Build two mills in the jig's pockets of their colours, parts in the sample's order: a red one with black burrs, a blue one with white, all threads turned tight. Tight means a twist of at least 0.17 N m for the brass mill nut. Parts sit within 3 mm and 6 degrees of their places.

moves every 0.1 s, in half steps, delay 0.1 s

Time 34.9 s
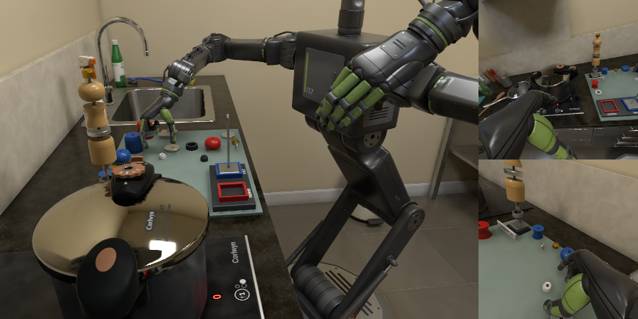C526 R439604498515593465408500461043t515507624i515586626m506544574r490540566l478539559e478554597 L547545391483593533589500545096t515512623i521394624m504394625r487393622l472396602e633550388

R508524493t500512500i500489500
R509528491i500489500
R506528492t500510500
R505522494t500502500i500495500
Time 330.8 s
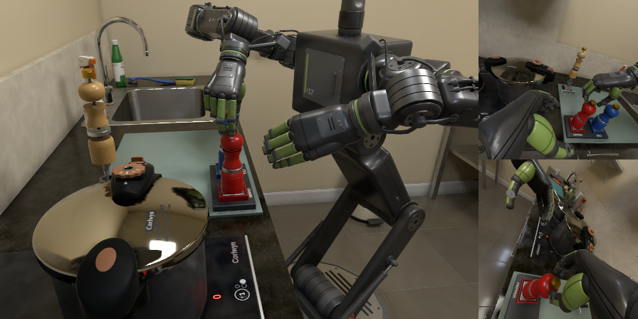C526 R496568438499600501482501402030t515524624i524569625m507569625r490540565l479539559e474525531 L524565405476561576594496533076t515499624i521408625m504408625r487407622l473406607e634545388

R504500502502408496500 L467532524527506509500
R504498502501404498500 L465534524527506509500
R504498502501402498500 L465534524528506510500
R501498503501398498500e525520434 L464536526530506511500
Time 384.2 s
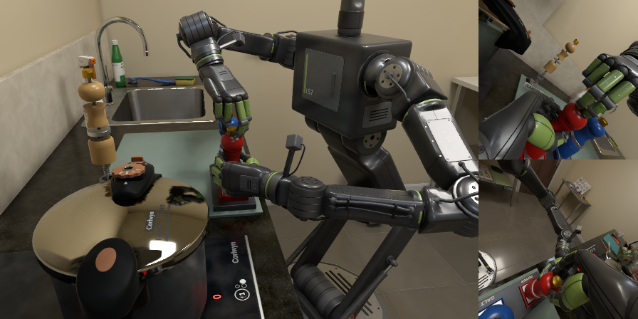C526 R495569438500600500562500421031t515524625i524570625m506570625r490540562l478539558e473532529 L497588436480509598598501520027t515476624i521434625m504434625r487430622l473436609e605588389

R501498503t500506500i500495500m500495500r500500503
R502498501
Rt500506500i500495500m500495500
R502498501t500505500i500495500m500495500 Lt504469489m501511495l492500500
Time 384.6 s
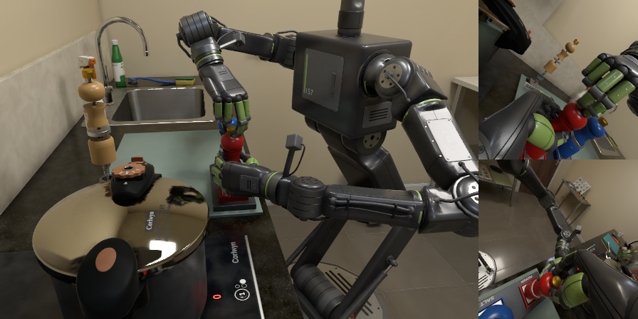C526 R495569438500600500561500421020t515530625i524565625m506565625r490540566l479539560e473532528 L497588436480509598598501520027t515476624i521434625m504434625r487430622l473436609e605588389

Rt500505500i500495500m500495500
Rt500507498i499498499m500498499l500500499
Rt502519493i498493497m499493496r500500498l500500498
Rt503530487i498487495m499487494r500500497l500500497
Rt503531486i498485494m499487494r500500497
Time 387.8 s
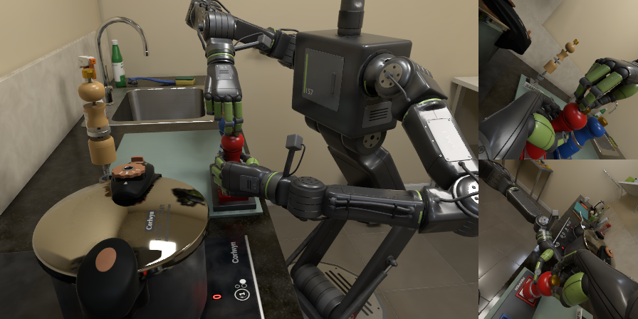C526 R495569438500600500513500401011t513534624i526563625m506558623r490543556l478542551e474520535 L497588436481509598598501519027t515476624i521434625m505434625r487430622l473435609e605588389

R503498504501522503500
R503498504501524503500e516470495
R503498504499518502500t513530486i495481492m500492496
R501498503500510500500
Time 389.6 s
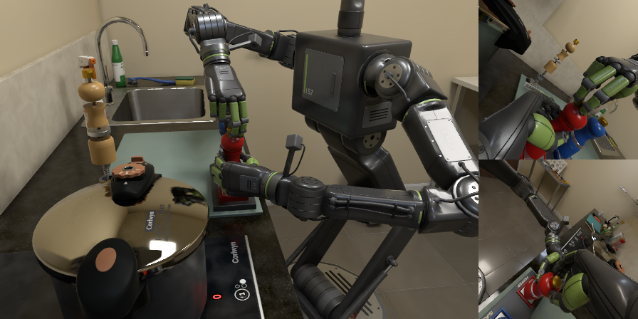C526 R496569438500600500543500410032t514523624i525570625m506570625r490541560l478540555e473528532 L497588436480509598598501520027t515476624i521434625m505434625r487430622l473435609e605588389

R501498503r500500502
Rm500499500r500500502l500500502
R503498504500500500500r500500502l500500502
Rr500500502
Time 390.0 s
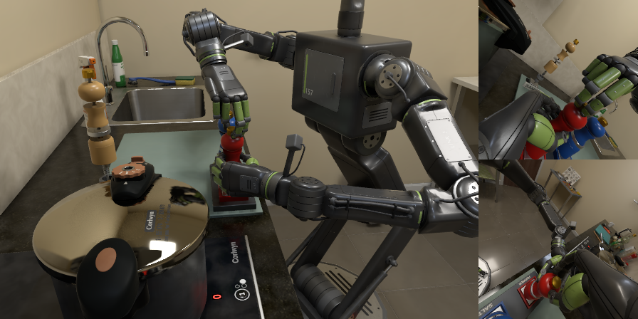C526 R496569438500600500550500413030t515524624i524569625m506569625r490541564l479539559e473529531 L497588436480509598598501520027t515476624i521434625m505434625r487430622l473435609e605588389

Rt500504500i500495500m500495500r500500503 Lt505469489l491500501
hold
Ri500495500m500495500
Rt500503500i500495500m500495500 Lm499510496l491498500
Ri500495500m500495500
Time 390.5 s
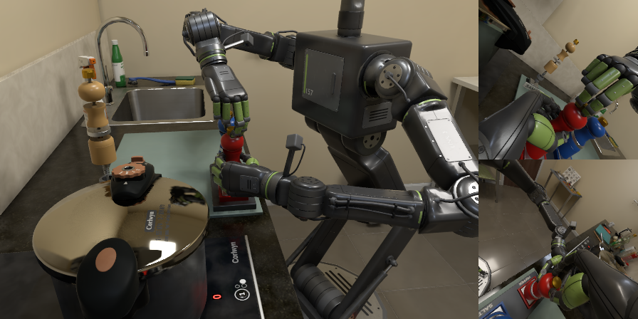C526 R496569438500600500550500413021t515528624i524564625m506564625r490541566l479539560e473529531 L497588436480509598598501520027t516476624i521434625m505434625r487430622l473436609e605588389

R500498504t500498500i500495500m500500499
Rt501505499i499497499m500496498
Rt501508498m500496498r500500498l500500498
R500498504500502500500t501509498i499496498m500495499r500500497
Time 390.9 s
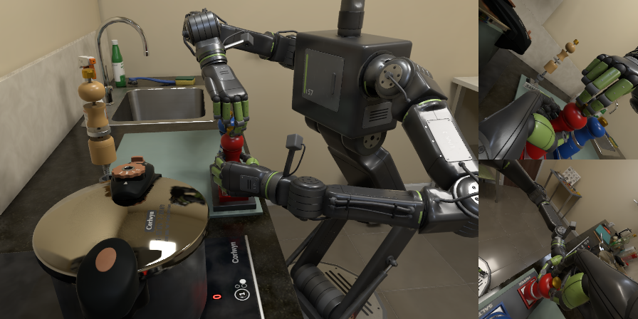C526 R496569438500600500550500413018t515529624i524561626m506563625r490541566l479539560e473529531 L497588436480509598598501520027t516476624i521434625m504434625r487430622l473435609e605588389

R500498504500514500500t500509498i499494498r500500497l500500497
R500498504499528502500t500509498m500495499r500500497
R500500504499536502500t501511497i499493498m500494498r500500497l501501498
R500500504500536500500t503512497r500501498l501501498e508466511
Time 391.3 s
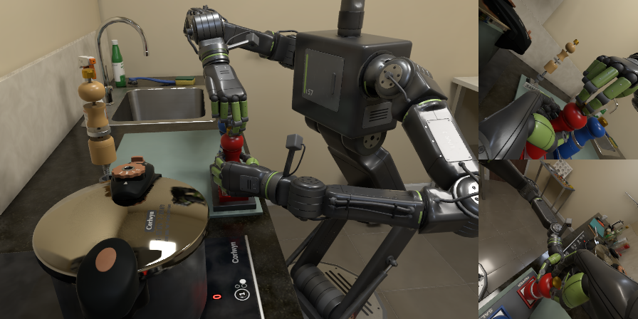C526 R496569438500600500537500407016t513530624i524561625m506562625r490541562l478539557e473527533 L497588436480509598598501520027t516476624i521434625m504434625r487430622l473435609e605588389

R500500504500524500500t504513497i498493498m499493498r500501498
Rt505514496m499492497l500500499
Rt506515496i498492498
Rt506516495i498491497m500491497l500500499
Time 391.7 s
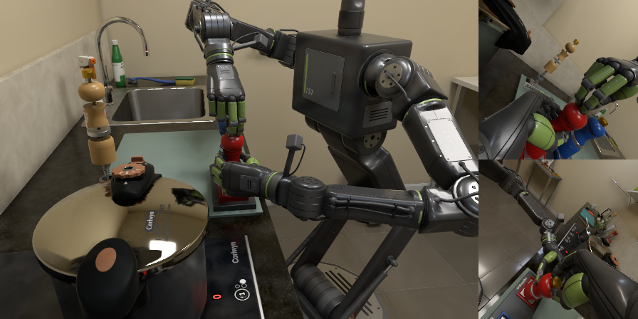C526 R496569438500600500524500403015t513531624i524561625m506561625r490541560l479540555e474522534 L497588436480509598598501520027t516476624i521434625m504434625r487430622l473435609e605588389

Rt506517495i498490497
Rt506518494i498490496m499490496r500500499
R500500504500504500500t506519494i498489496
R500500504500514500500t507520493m499490495l500500499
R500498504501524503500t507521493i498488496r499501499
R500498504501518503500t508522492m500489495
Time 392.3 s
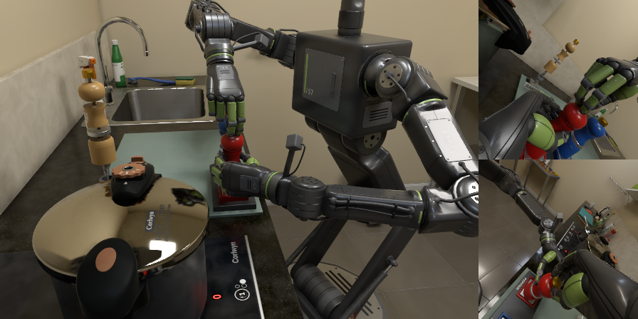C526 R496569438501600500518500402015t512531624i525560625m506561625r490541559l478540553e475519535 L497588436480509598598501520027t516476624i521434625m504434625r487430622l473435609e605588389

Rt509523491i497487495m500488494l500501499
R500500504500502500500t509524491i496487495m499487494r500500499
Rt510525491i496486495m499486494
Rt510526490
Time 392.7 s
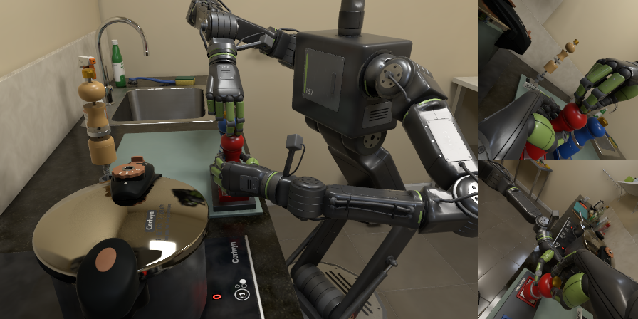C526 R496569438500600500513500401014t512531624i525560625m506561625r490542558l478541552e475519535 L497588436480509598598501520027t516476624i521434625m504434625r487429622l473435609e605588389

Rt511527489i496485494m499485493r500501499
R500500504500504500500t511528488l500500499
R500500504500516500500t511529487i496484493m499484492r500501499
R500500504501526503500
R502500505501520503500
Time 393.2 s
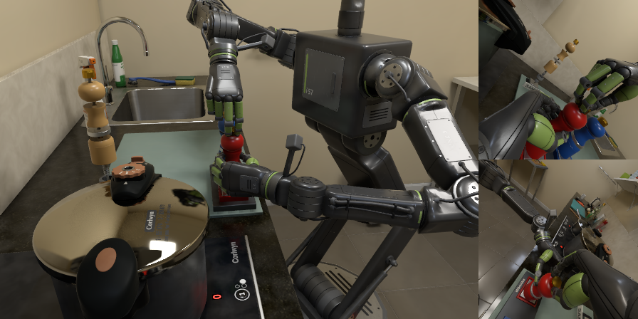C526 R496569438501600500506499400013t512532623i525561625m505560625r490543557l478541551e475518535 L497588436480509598598501520027t516475624i521434625m504434625r487429622l473435609e605588389

Rt512528488i496483493m501485493r500500499
hold
hold
hold
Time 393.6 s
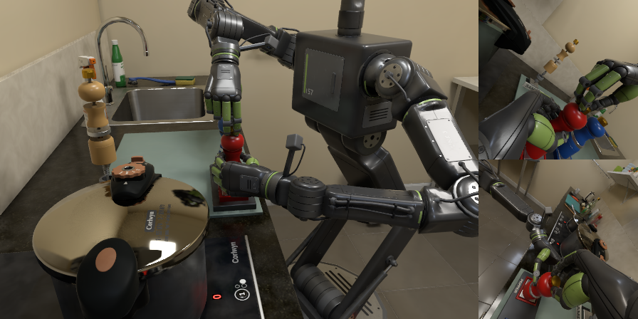C526 R496569438500600499500499400013t513532623i526561625m506559624r490543556l478541551e476515536 L497588436481509598598501519027t516476624i521434625m504434625r487429622l473435609e605588389

hold
R507498504502514501500e514480491
R507498504500526500500t512528488i495481492m499487493e521466491
R507498504500518500500
hold
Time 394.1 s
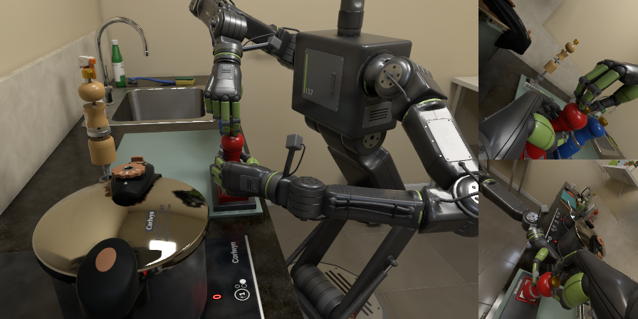C526 R496569438500600499489499401013t512532623i526561625m505559624r490543556l478541551e479511535 L497588436481509598598501519027t515476624i521434625m504434625r487429622l473435609e605588389

hold
R503498504500516500500
R503498504500526500500
R504498505501520503500
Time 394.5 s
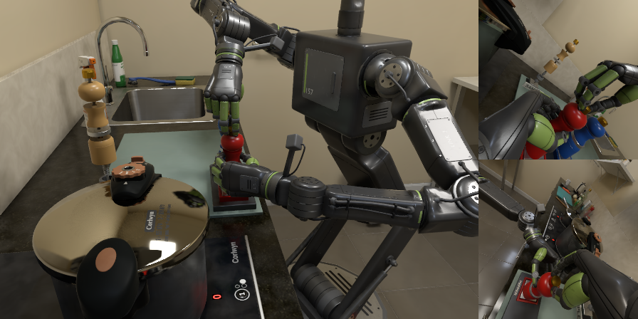C526 R496569438500600499481500402013t514532623i525561625m505559624r490543556l478541551e481508535 L497588436481509598598501519027t516476624i521434625m504434625r487429622l473435609e605588389

R503498504
hold
hold
hold
R502498505500512500500
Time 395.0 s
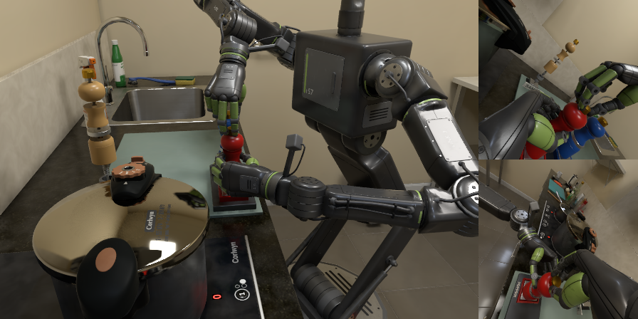C526 R496569438500600500476500403013t516532623i525560625m505559624r490543556l478541551e481507534 L497588436480509598598501520027t516475624i521434625m504434625r487429622l473435609e605588389

R502498505500522500500
R500498504502518501500
R500498504
hold
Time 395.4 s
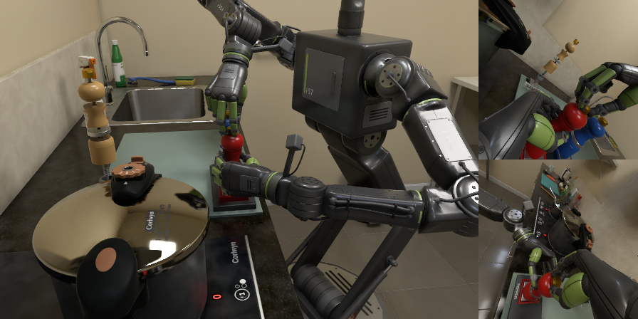C526 R497569438500600500466500406013t516532623i525560625m505560624r490543556l478541551e483505533 L497588436480509598598501520027t516475624i521434625m504434625r487429622l473435609e605588389

hold
R500498504500514500500e514488491
R500498504500522500500
R500498504502516501500 Lt504469489m501511496r500504499l490499501
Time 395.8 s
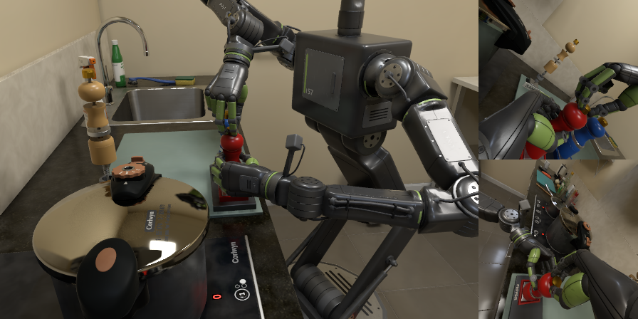C526 R497569438500600499461499408013t515532623i525560625m505560624r490543556l478541551e484504533 L497588436481509598598501519027t516475624i521434625m504434625r487429622l473435609e605588389

R500498504502508501500
hold
R499498506
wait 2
R497498505500514500500
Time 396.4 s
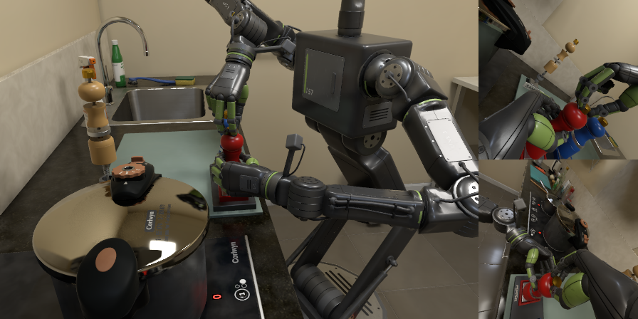C526 R497569438500600500457500410013t515532623i525559625m505560624r490543556l478541551e486503532 L497588436481509598598501519027t516475624i521434625m505434625r487429622l473435610e605588389

R497496505500524500500
R499498506502518501500
Rt510528488i495484493m501484492
hold
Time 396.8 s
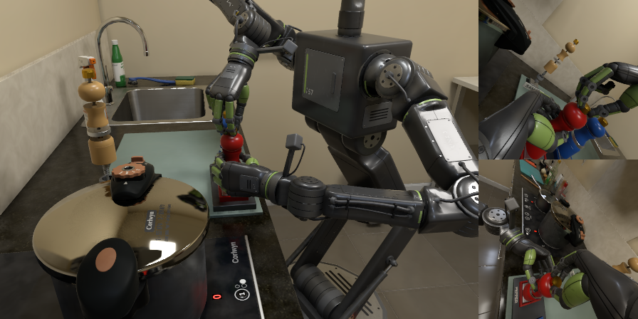C526 R497569438500600499448500415013t514532623i525559625m505561625r490543556l478541551e488501530 L497588436481509598598501519027t516475624i521434625m505434625r487429622l473435610e605588389

hold
hold
R500498504
R500498504502504501500
R500498504500516500500
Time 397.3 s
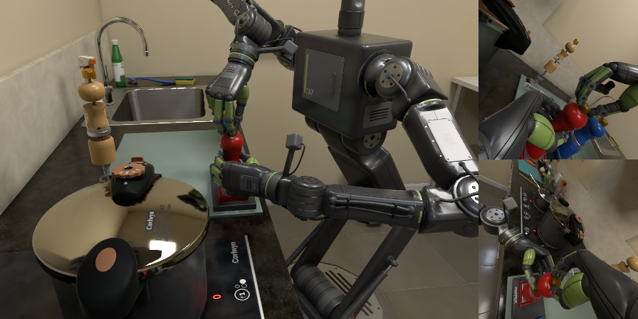C526 R497569438500600500447500415013t515532624i525559625m507561625r490543556l478541551e488501530 L497588436480510598598501520027t516475624i521434625m505434625r487429622l473435610e605588389

R499496506500526500500e523484483
R499496506500518500500
hold
R503496504
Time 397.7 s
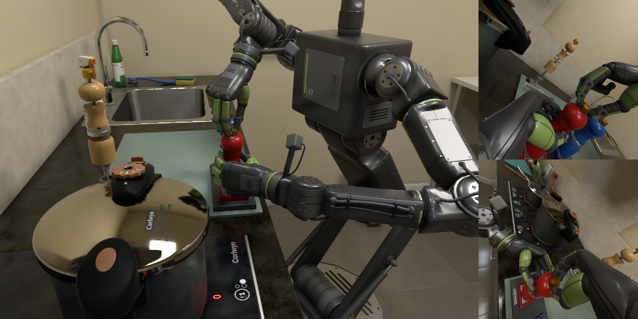C526 R496569438500600500438499422014t515531624i523561625m508560624r490543556l478541551e491498528 L497588436481509598598501519027t516475624i521434625m505434625r487429622l473435610e605588389

R503496504500502500500
hold
hold
R503496504500514500500
R503496504500526500500
